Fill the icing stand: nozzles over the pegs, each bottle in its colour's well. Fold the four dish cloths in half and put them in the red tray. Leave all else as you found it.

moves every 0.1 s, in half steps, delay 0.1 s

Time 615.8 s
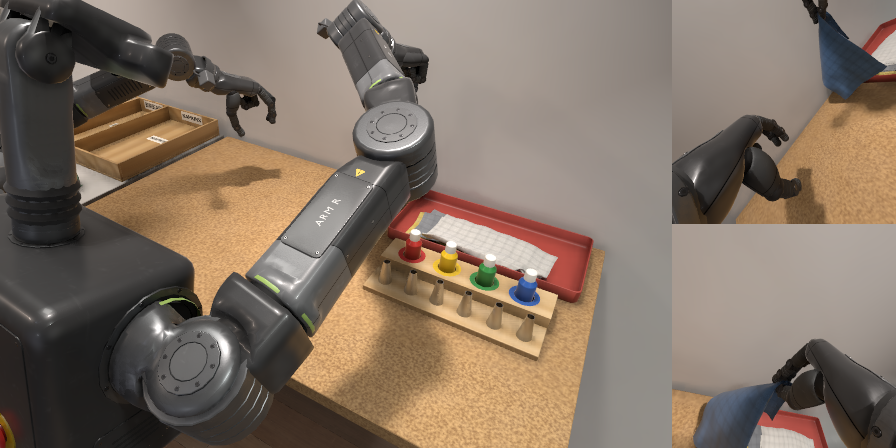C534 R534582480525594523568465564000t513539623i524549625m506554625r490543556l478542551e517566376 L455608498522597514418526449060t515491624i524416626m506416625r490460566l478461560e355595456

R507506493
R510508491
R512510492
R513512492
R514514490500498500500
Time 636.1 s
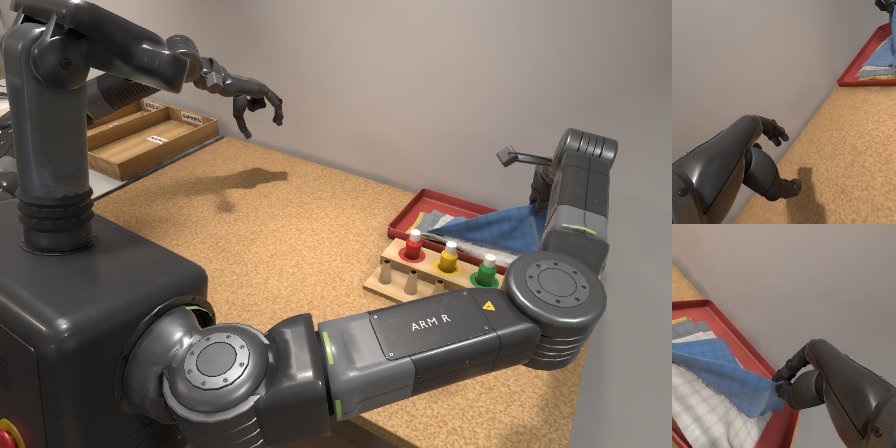C534 R597619436510598519525479595000t513539623i524549625m506554625r490543556l478542551e554590334 L459608496522597514418526449060t515491624i524416626m506416625r490460566l478461560e359595454

R480496511 B500488500
R478496513 B500488500
R476498512 B500488500
R473498514 B500487499
R471498515 B500485499
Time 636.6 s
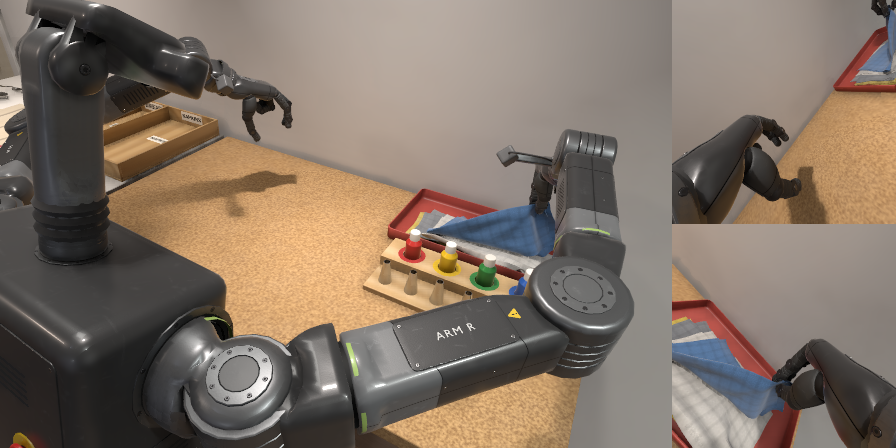C534 R597619436510598519525479595000t513539623i524549625m506554625r490543556l478542551e559589332 L465608492522597514418526449060t515491624i524416626m506416625r490460566l478461560e364595450

R473498514 B500485500
R471498515 B500485500
R469496517e495490515 B500484500
R469496517 B500484500
R469496517 B500484500
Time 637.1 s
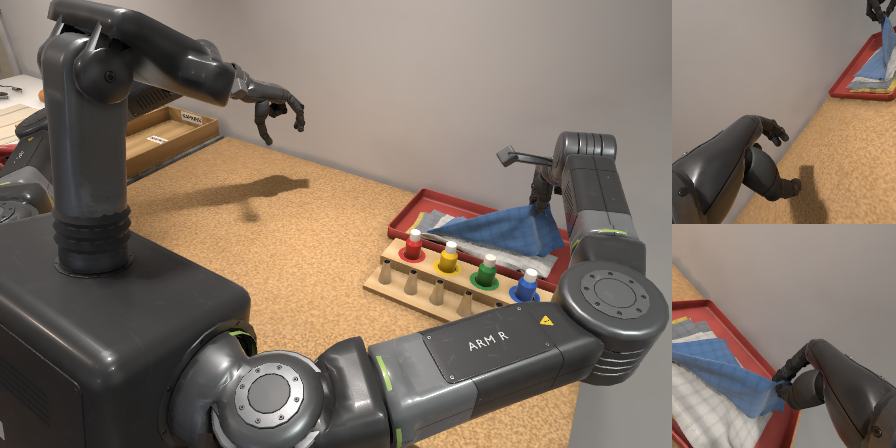C534 R597619436510598519525479595000t513539623i524549625m506554625r490543556l478542551e565588329 L472608487522597514418526449060t515491624i524416626m506416625r490460566l478461560e371595446

R469498517 B500483500
R466498519 B500483500
R469498517 B500483500
R469498517 B500483499
R468496519 B500483499
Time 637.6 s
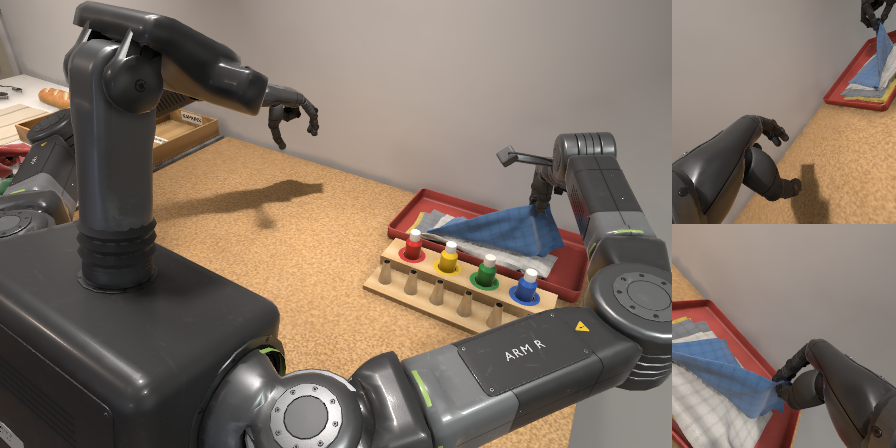C534 R597619436510598519525479594000t513539623i524549625m506554625r490543556l478542551e572587327 L480608482522597514418526449060t515491624i524416626m506416625r490460566l478461560e379595441

R469498517 B500483500
R469498517 B500483500
R469498517e491488517 B500484500
R469496517e491490519 B500485500
R469496517 B500485500
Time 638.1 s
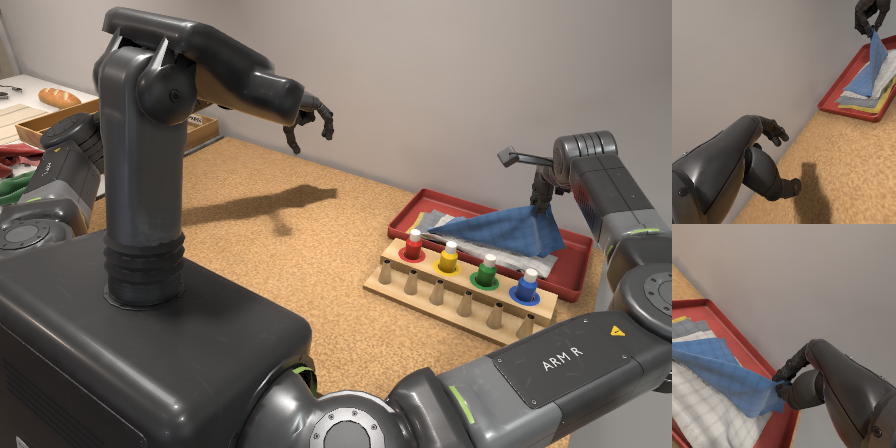C534 R597619436510598519525479594000t513539623i524549625m506554625r490543556l478542551e578586326 L488608477522597514418526449060t515491624i524416626m506416625r490460566l478461560e387595436

R471498515 B500485500
R473498514 B500485500
R475498514 B500486500
R478496513 B500487499
R476496512 B500488499
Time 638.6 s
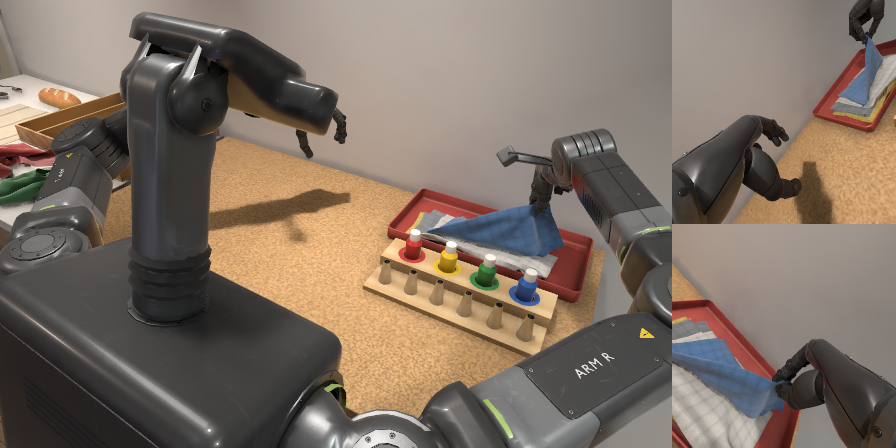C534 R597619436510598519525479594000t513539623i524549625m506554625r490543556l478542551e583585325 L495608473522597514418526449060t515491624i524416626m506416625r490460566l478461560e394595431

R476496512 B500488500
R478498511 B500489500
R482498509 B500490500
R483498507 B500491500
R485498508 B500492500
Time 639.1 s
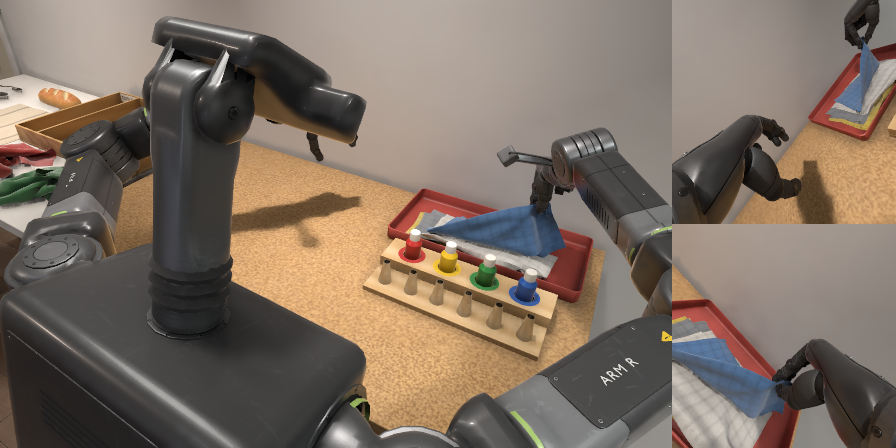C534 R597619436510598519525479594000t513539623i524549625m506554625r490543556l478542551e587584325 L500608469522597514418526449060t515491624i524416626m506416625r490460566l478461560e399595428

R487498506 B500493500
R489498504 B500495500
R489496502 B500496500
R491496503 B500496500
R494496501
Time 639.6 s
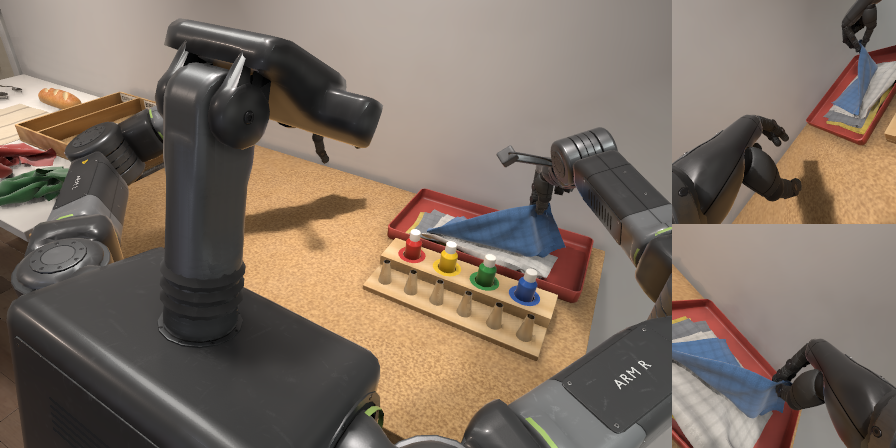C534 R597619436510598519526479594000t513539623i524549625m506554625r490543556l478542551e589584325 L503608468522597514418526449060t515491624i524416626m506416625r490460566l478461560e402595426

R498498500 B500499500
hold
hold
hold
hold
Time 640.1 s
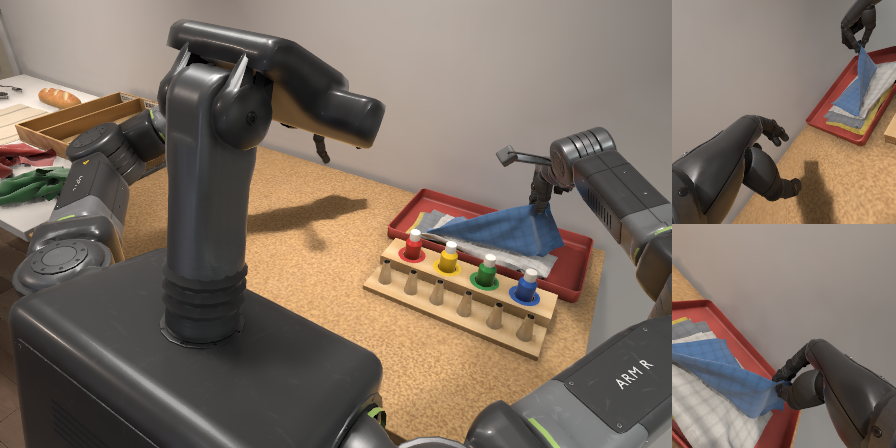C534 R597619436510598519525479594000t513539623i524549625m506554625r490543556l478542551e589584325 L503608468522597514418526449060t515491624i524416626m506416625r490460566l478461560e403595426

hold
L507500495500498500500t500496500i500503500m500503500
L516504490498498500500t500491500i500508500m500509500
L527508486496496499500t500488500i500512500m500512500
R500498498500498502500 L535510486496492499500t500489500i500512500m500512500
R501498496502498502500 L541514483494490499500t500499500i500502500m500501500
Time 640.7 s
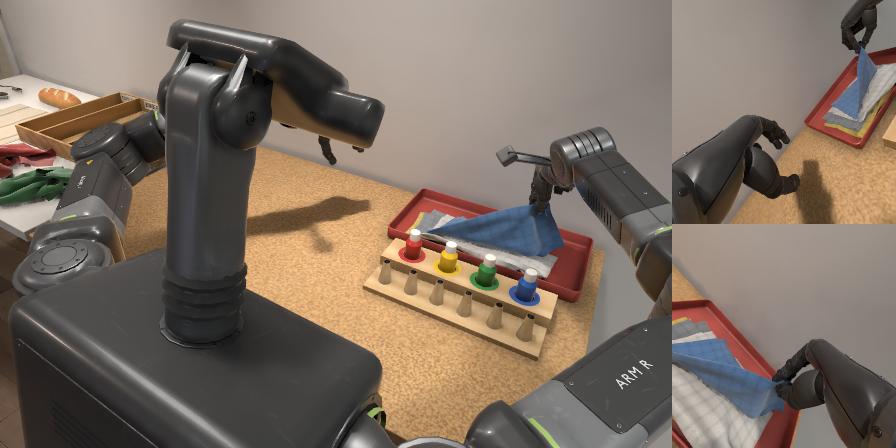C534 R597619436510598519525479594000t513539623i524549625m506554625r490543556l478542551e589584325 L506609466522597513419525447044t515483624i524424626m506424625r490460566l478461560e405595426

R501496496502498502500 L548516478492488499500t501493499i499504499m500504499r500500499l501499499
L555520477490486498500t500498500i500503500m500503500r500500501l500499500
R500496498502498502500 L561520474490486498500t500501500i500501500m500501500r500500501
R500498498501498504500 L565522472490484500500t500495499i500504499m500503499r500500499l500500499
L565522474490482500500t500499500i500501500m500501500r499500500l501500500e564498503
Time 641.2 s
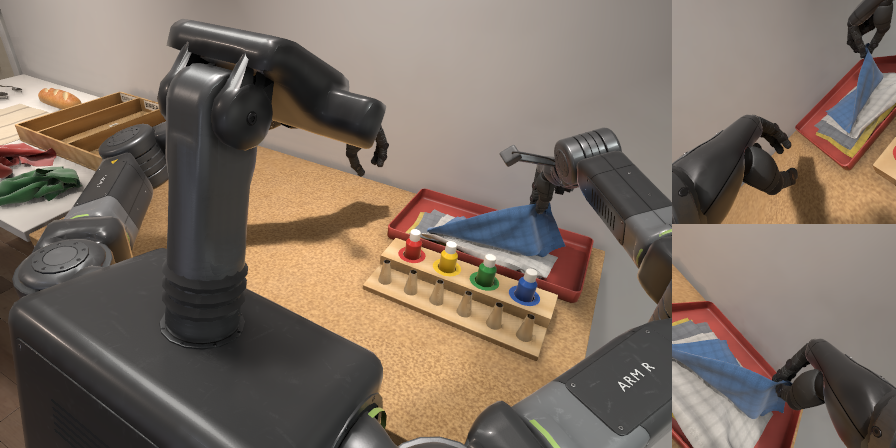C534 R597619436508598520524479595000t513539623i524549625m506554625r490543556l478542551e589585324 L519614461522597507426522437030t515476624i524431626m506431625r490460566l478461559e416596428

R500498498499498504500 L563524474490482498500t500496500i500502500m500502500r500500499e565498501
L563524474490482498500t501491498i500505499m500504499r500500498l500500498e567502497
R498498498502498502500 L563524472488484498500t500501500i500499500m500499500r500500501l500500501e568506495
R498496498502498502500 L563526474488484498500m500498501r500500501
R501498496501498504500 L561530476490484498500
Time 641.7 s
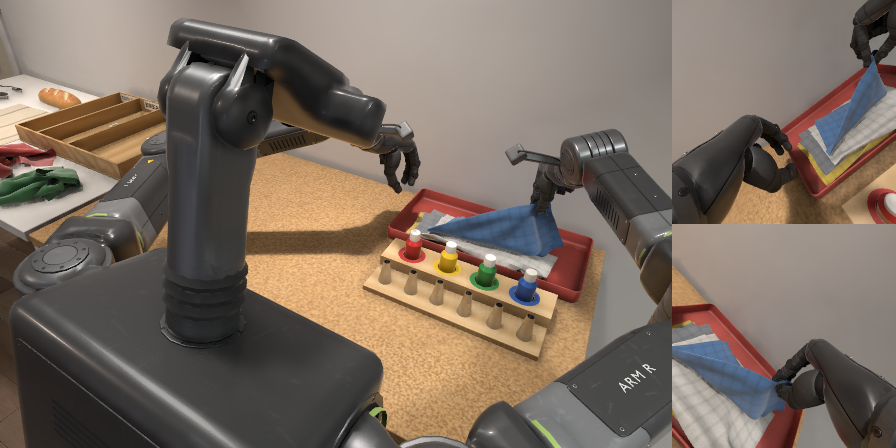C534 R598619436505598520523479595000t513539623i524549625m506554625r490543556l478542551e589585324 L536621454522598501436515424019t516469623i524435625m506434624r490460565l479461558e433596428

L559530475490484498500
R500496498502498502500 L553528476490484498500
R498496498 L544524481492486499500
R498498498500498502500 L537522484494490499500
L531518487496492499500
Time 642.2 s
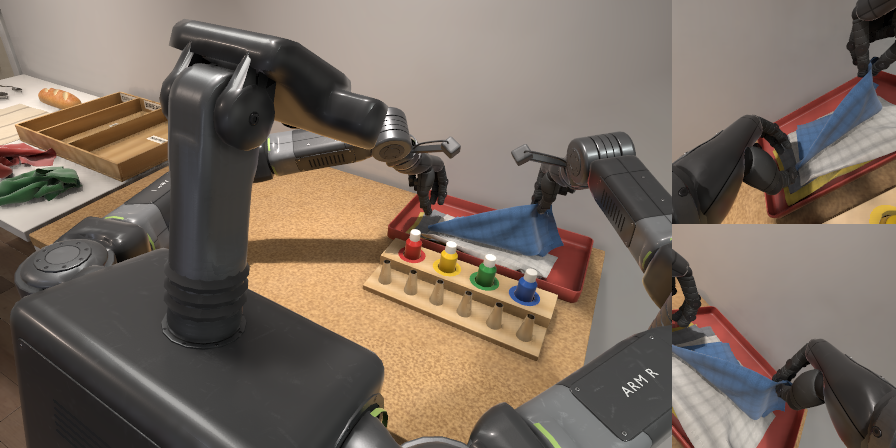C534 R598619435502598521522479595000t513539623i524549625m506554625r490543556l478542551e590586324 L551628449523597495448508415028t515474624i524432625m506431626r490460566l479461560e449599425

L522514489496494499500
R498496498 L515508492
L507504495
L501498496500498500500
hold
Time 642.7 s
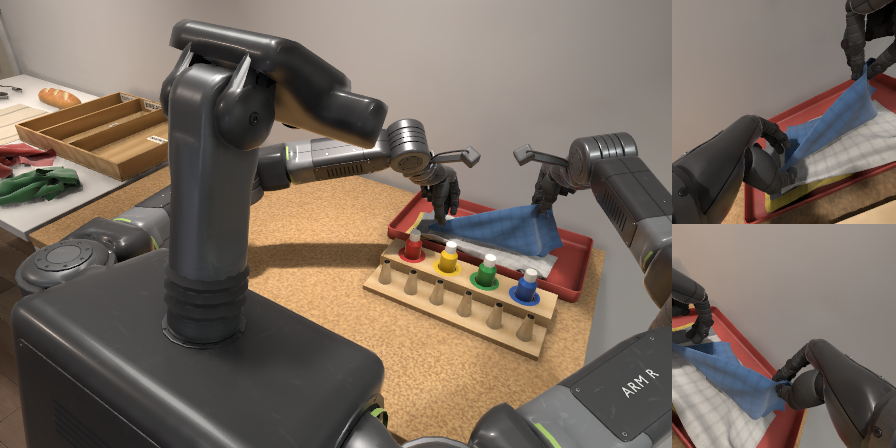C534 R598619435501598521522479595000t513539623i524549625m506554625r490543556l478542551e590587324 L557632446523597493452505413028t515474624i524432625m506431626r490460566l479461560e455601423

hold
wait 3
L496498501
hold
hold
hold
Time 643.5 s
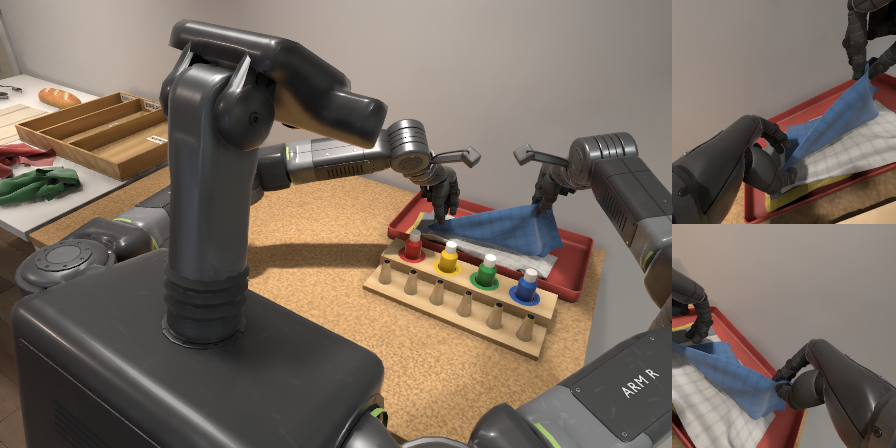C534 R598619435501598521522479595000t513539623i524549625m506554625r490543556l478542551e590587324 L557632446523597493452505412028t515474624i524432625m506431626r490460566l479461560e455601423

L500504502
L503512505
L505518505e507504497
L506520503
L502520500
L500518498t500498500i500502500m500502499
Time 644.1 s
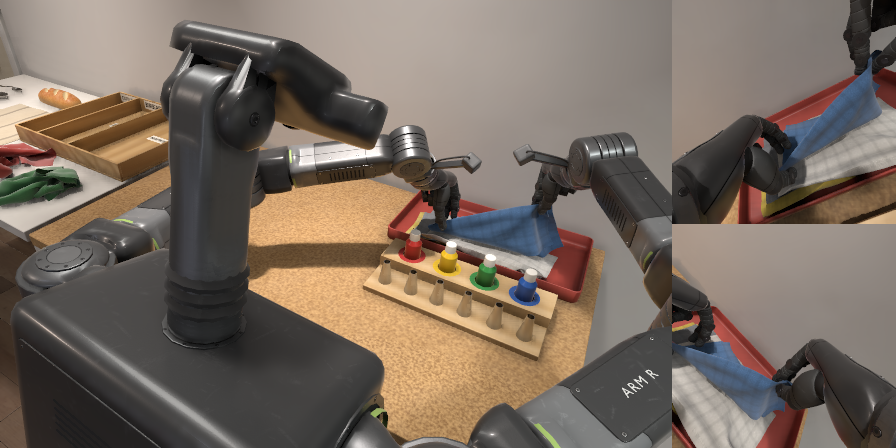C534 R598619435501598521522479595000t513539623i524549625m506554625r490543556l478542551e590587324 L558636447523597493452505412028t515474624i524432625m506431626r490460566l479461560e456602422

L501514496t500496500m500503499l500500499
L499510496t500499500m500502500
L498506498t500496500i500504500m500504500
L496502499i500502500m500501500r500500499
L496500497t500500501m500501500r500499500
